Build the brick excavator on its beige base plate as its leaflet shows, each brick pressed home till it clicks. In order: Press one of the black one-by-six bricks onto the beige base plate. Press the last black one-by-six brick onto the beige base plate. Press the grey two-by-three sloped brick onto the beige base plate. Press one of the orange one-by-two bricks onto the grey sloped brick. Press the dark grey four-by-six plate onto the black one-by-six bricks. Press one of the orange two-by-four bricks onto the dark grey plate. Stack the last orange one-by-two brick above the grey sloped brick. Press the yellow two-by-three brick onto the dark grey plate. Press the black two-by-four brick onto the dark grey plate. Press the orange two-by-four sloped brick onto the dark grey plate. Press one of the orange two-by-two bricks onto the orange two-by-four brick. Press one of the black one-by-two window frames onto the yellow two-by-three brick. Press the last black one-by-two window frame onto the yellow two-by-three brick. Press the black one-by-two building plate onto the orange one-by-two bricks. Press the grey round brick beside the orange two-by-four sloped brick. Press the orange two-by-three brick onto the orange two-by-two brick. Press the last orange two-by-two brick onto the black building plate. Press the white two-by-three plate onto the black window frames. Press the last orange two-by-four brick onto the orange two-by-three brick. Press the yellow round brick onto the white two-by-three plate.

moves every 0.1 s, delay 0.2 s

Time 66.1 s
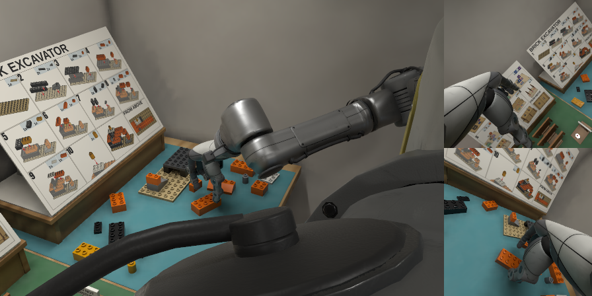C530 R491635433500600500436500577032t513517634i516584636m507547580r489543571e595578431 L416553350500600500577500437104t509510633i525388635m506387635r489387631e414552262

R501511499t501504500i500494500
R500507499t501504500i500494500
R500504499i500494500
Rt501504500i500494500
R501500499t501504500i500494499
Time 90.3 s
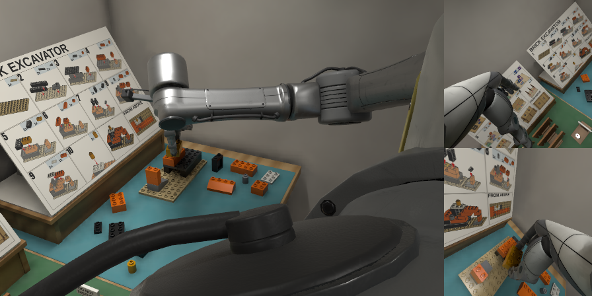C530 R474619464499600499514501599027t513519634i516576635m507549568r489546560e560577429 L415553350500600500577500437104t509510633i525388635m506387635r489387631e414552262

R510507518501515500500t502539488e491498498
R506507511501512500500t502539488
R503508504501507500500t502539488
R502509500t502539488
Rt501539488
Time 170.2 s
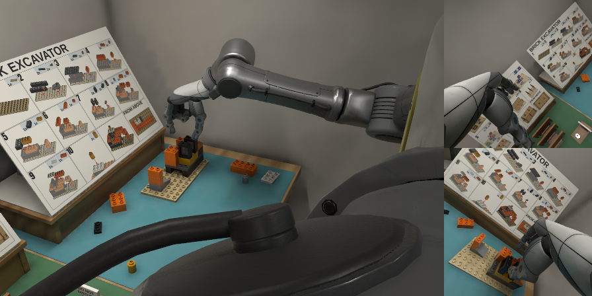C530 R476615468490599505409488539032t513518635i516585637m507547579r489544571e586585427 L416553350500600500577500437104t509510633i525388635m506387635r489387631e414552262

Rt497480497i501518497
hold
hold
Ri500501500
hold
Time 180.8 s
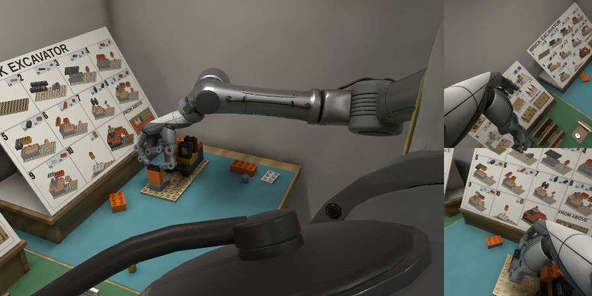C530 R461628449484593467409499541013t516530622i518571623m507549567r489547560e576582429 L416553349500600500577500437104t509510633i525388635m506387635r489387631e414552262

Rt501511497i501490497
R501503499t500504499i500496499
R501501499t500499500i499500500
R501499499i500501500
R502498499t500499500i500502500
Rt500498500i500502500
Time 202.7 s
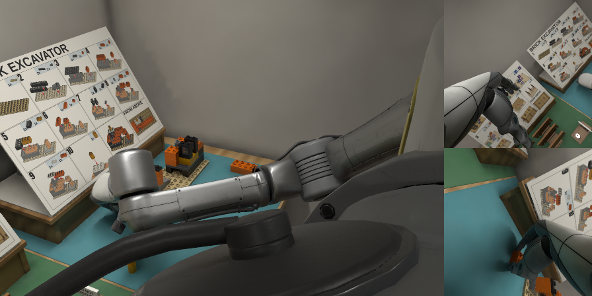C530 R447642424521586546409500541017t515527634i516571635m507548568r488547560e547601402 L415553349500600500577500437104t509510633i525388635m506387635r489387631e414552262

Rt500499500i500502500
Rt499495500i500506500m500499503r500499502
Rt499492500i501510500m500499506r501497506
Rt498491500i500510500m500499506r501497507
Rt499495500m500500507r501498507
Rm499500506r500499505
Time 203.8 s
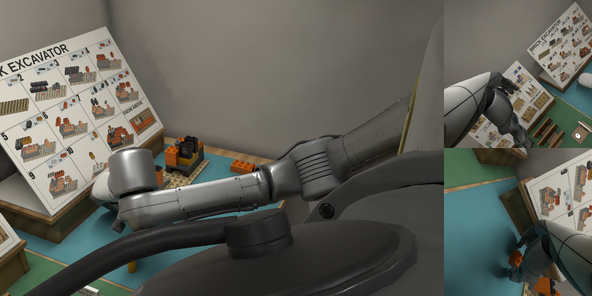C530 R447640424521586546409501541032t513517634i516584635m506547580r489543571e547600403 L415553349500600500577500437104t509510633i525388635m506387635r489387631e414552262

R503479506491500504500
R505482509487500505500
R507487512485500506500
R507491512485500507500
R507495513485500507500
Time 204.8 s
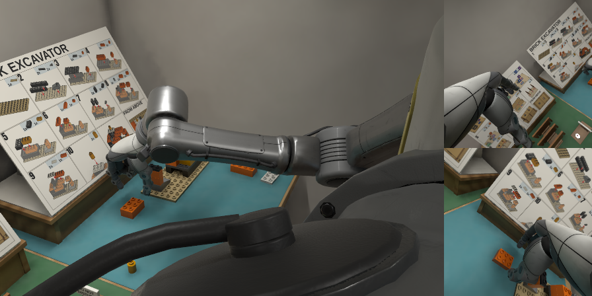C530 R451631432502600504408500540032t513517634i516584635m506547580r490543571e559599410 L415553350500600500577500437104t509510633i525388635m506387635r489387631e414552262

R501505501
R501503500499500500500
R501501499
hold
hold
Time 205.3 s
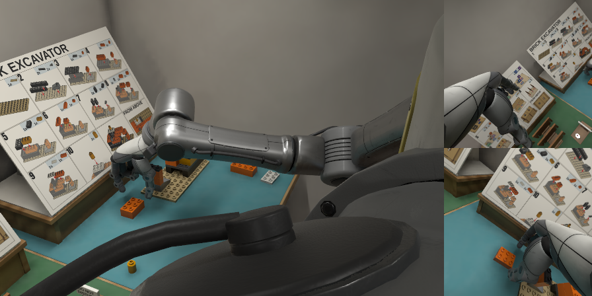C530 R451634432500600500408500540032t513517634i516584635m506547580r490543571e560599411 L415553350500600500577500437104t509510633i525388635m506387635r489387631e414552262

R501505499i500499500
R501511499t500504500i500496500
R501513499i500495500
R501511499t501504500
R501508499t500503500i500496500
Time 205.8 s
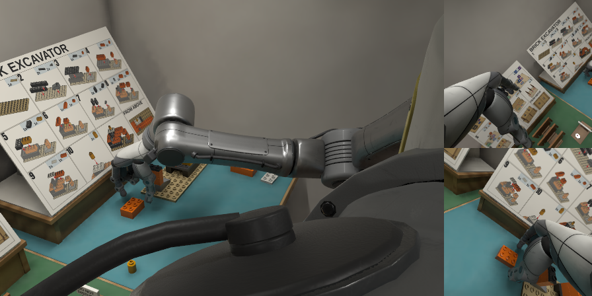C530 R451638432500600500408500540028t513520634i516581635m506547580r490543571e561600409 L415553350500600500577500437104t509510633i525388635m506387635r489387631e414552262

R501505500t500503500i500496500
Rt501503500i500496500
Rt501504500i500496500
Ri500496500
Rt501504500i500496500
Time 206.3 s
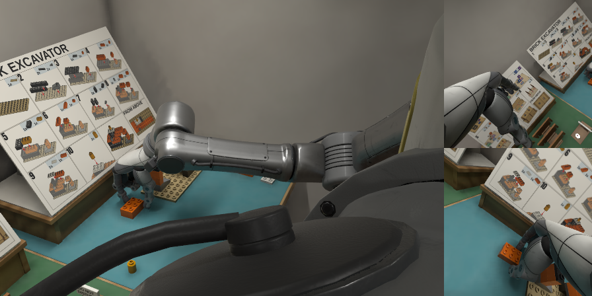C530 R451640432500600500408500540021t514524634i516576635m507547580r490543571e561601409 L415553350500600500577500437104t509510633i525388635m506387635r489387631e414552262

Ri500496500
Rt501503500i500496500
Rt500499500i499500500
Rt501513497i502487496m500500498r500500499
Rt502527491i504474490m500500496r500500497
Rt504537486i506465485
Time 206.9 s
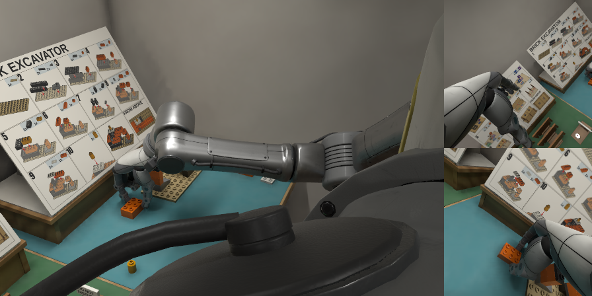C530 R451640432500600500408500540017t515527634i516573636m507547580r490543571e561601409 L415553350500600500577500437104t509510633i525388635m506387635r489387631e414552262

Rt504536486m500500497r500500497
Rt504535486m500500497r500500497
Rt504536486m500500497r500500497
Rt504535486i506466485m500500497r500500497
Rt504535486m500500497r500501497
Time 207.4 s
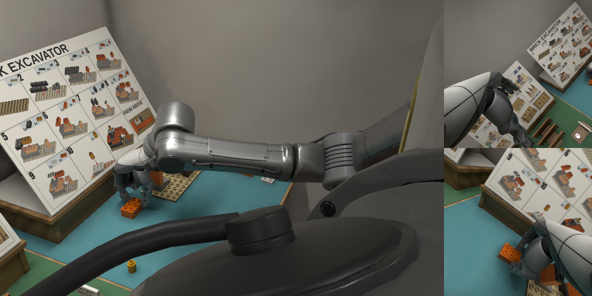C530 R451640432500600500408500540013t515529634i517571635m507547575r490544566e561601409 L415553350500600500577500437104t509510633i525388635m506387635r489387631e414552262

R501498499t504535486m500500497r500501497
R501492499t504535486m500500497r500501497
R501485500t503535486m500500497
R502476503t503535486m500501498r499501498
R504469506500499500500t503535486m500501498r499502499
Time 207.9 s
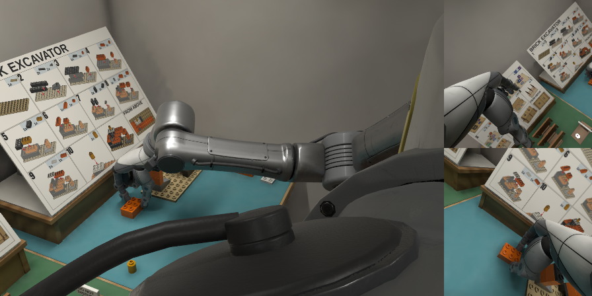C530 R451638432500600500408500540013t515529634i517570635m507547570r490545562e561601409 L415553350500600500577500437104t509510633i525388635m506387635r489387631e414552262

R508461515t503535486m500501499
R513458525t503535486
R517463535499500500500t503535486
R520472541t503535486
R522480546499499500500t503535486
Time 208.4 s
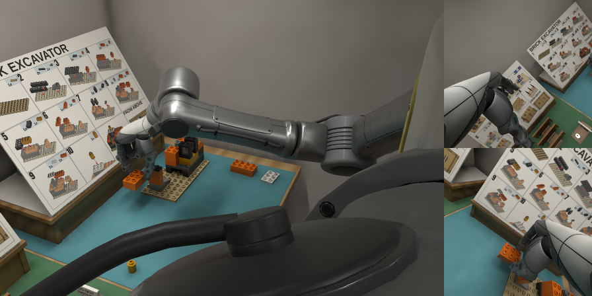C530 R455620440500600500408500539014t515529634i517570635m507548568r489547560e563593418 L415553350500600500577500437104t509510633i525388635m506387635r489387631e414552262

R523488547t503535486
R520495541499500500500t503535486
R516502531t503535486
R509507517t503535486
R503509505t503535486
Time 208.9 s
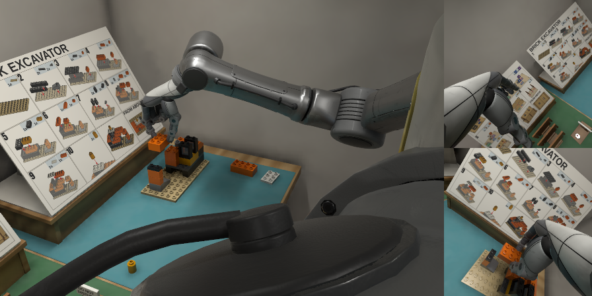C530 R466614463500600498408501539014t515529634i517570635m507548568r489547560e570585426 L416553350500600500577500437104t509510633i525388635m506387635r489387631e414552262

Rt503535486
R500501498t503535486
Rt503535486
Rt503535486
Rt503535486
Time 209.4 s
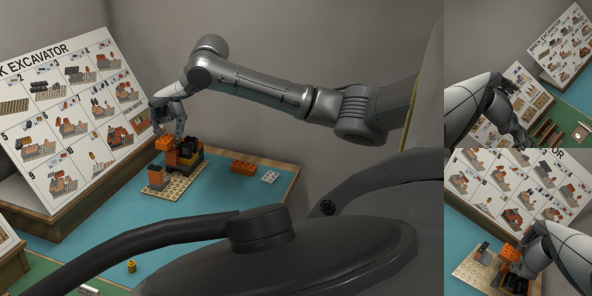C530 R467617466500600498408501539014t515529634i517570635m507548568r489547560e571585426 L415553350500600500577500437104t509510633i525388635m506387635r489387631e414552262

Rt503535486
R501499499t503535486
Rt503535486
Rt503535486
Rt503535486
R501502500t503535486
R500506501t503535486
R501508500t503535486
R502508500t503535486
R502506500t503535486
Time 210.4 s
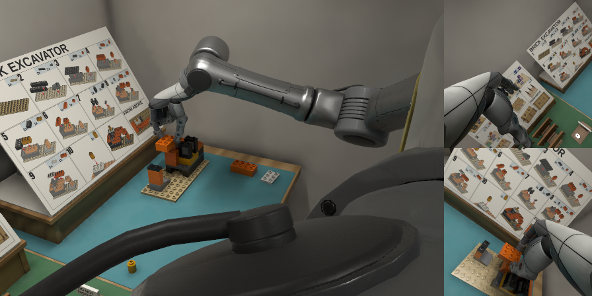C530 R467619466500600498408501539014t515529634i517570635m507548568r489547560e571586425 L415553350500600500577500437104t509510633i525388635m506387635r489387631e414552262

R502504500t503535486
R502502499t503535486
R501501499t503535486
R500500499t503535486
R499500500t503535486
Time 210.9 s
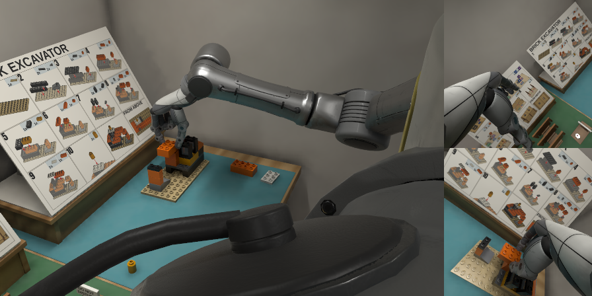C530 R468622467500600498408501539014t515529634i517570635m507548568r489547560e571587425 L415553350500600500577500437104t509510633i525388635m506387635r489387631e414552262

R500500500t503535486
R502500500t503536485
R503500499t503536485
R502500498t502535486
R500501499t502535486
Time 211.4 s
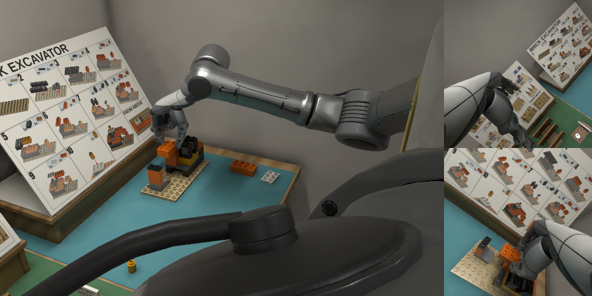C530 R468622467500600498408501539014t515530633i517571635m507548568r489547560e571587425 L415553350500600500577500437104t509510633i525388635m506387635r489387631e414552262

Rt502535486
R500503500t502535486
R500505500t502535486
R501507499t502535486
R501507500t502535486
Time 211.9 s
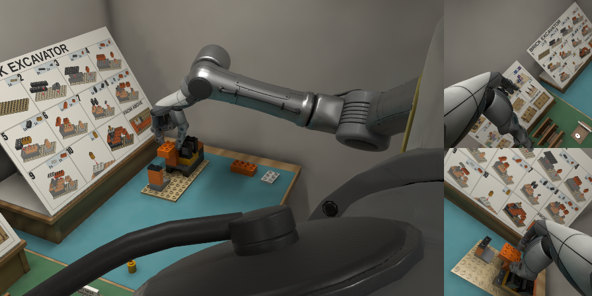C530 R468623467500600498408501539014t515530634i517570635m507548568r489547560e571587424 L416553350500600500577500437104t509510633i525388635m506387635r489387631e414552262

R501508500t502535486
Rt502535486
Rt502535486
Rt502535486
R501507500t501529490i504472489
R501505500t500511497i501489497
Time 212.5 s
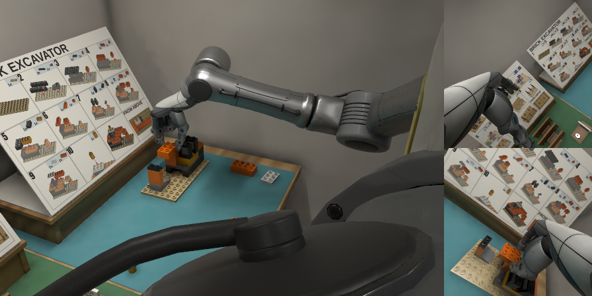C530 R468623467500600499408500539014t515529634i516570635m507548568r489547560e571588424 L416553349500600500577500437104t509510633i525388635m506387635r489387631e415552262

R501502500t500499500i501500500
R501501500i501501500
R501499500
R501492499500500500500t500501500i500501500
R501484498t500499500i500502500
R501479499t499496500i499505500m500499503r500499503
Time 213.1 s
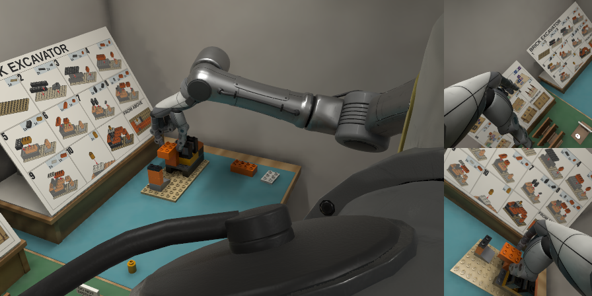C530 R468623467500600498408501539018t515527634i517573635m507548568r489547560e571587425 L415553350500600500577500437104t509510633i525388635m506387635r489387631e414552262

R501478499m500499507r500498506
R501485499t500498500m500498508r501497507
R500493499m500499508r501498507
Rm500500505
Rr500500503
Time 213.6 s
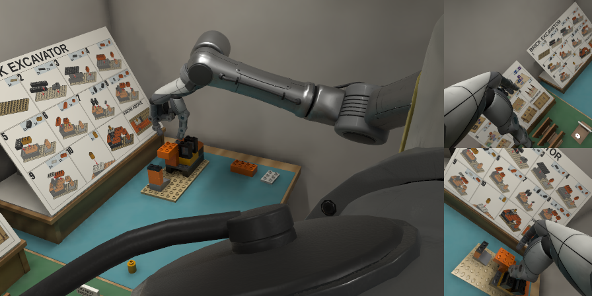C530 R468615467500600498408501539022t514523634i516578635m507546576r489544568e571584427 L415553350500600500577500437104t509510633i525388635m506387635r489387631e414552262

R501499498t499498500i500502500m500501502
R504496494t499494500i500506500
R508492489t499494500i500506500
R515493481
R521496473
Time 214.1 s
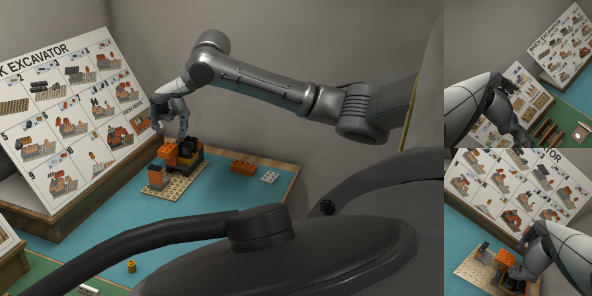C530 R469613464500600498408501539030t513519634i516583635m507547580r489544571e573585427 L415553350500600500577500437104t509510633i525388635m506387635r489387631e414552262

R525498466500499500500t500499500
R528500461
R530503458500500499500
R531504458500500499500
R530506458
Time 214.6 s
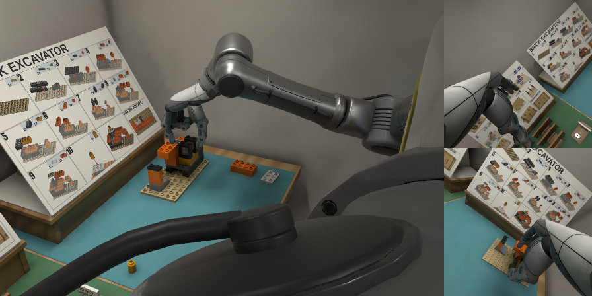C530 R482613446500600500408500538032t513517634i516584635m507547580r489544571e588592422 L416553350500600500577500437104t509510633i525388635m506387635r489387631e414552262

R530508459
R530511459
R530513459
R528518460500500500500
R526523463
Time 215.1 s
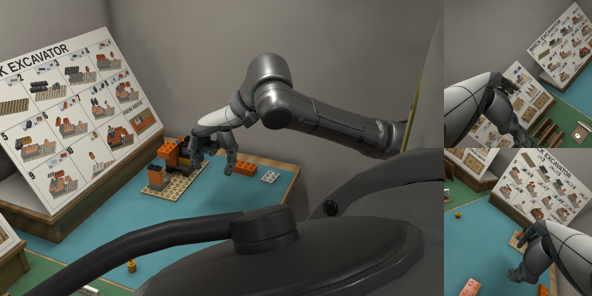C530 R498617425500600500408500538032t513517634i516584635m507547580r489544571e604599412 L415553350500600500577500437104t509510633i525388635m506387635r489387631e414552262

R521526471
R514526481
R507523489
R503518495
R501511498
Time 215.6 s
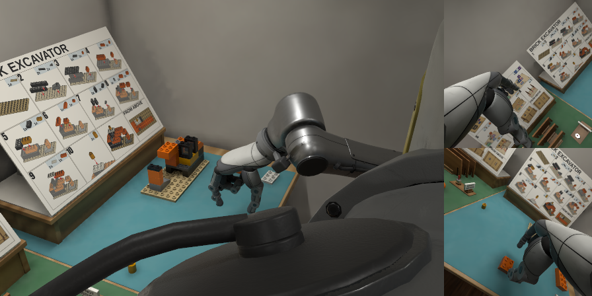C530 R507630412499600500408500538032t513517634i516584635m507547580r489544571e615606400 L416553350500600500577500437104t509510633i525388635m506387635r489387631e414552262

R501505499
hold
R501500500
hold
hold
R500505500t500501500i500499500
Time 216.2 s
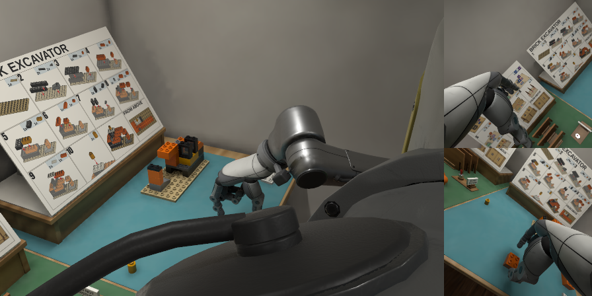C530 R507634411500600500408500538032t513517634i516584635m507547580r489544571e616607398 L415553350500600500577500437104t509510633i525388635m506387635r489387631e414552262

R500511500t500504500i500495500
R501512500
R501510499t500504500i500496500
R500508499t500503500i500496500
R500505499t500503500i500496500
